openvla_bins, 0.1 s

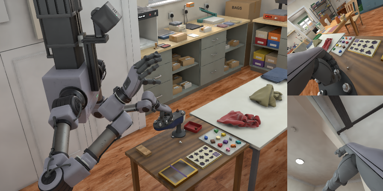R 48 -94 1050, 94 -27 19, -9 -76 -65, 96, tips 15 -12 123, 26 105 124, 5 106 125, -16 106 122, -40 102 103. L 151 171 1916, 11 88 47, -96 22 -17, 14, tips 15 -30 125, 22 -59 125, 5 -58 126, -11 -40 66, -27 -38 59. Base. Camera 1232, -7 -89 -46

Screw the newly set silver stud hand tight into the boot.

128 128 128 128 128 128 255 128 128 128 128 128 128 128 128 128 128 128 128 128 128 128 128 128 128 128 128 128 0 130 115 120 127 135 124 128 135 123 128 128 126 128 128 126 128 128 128
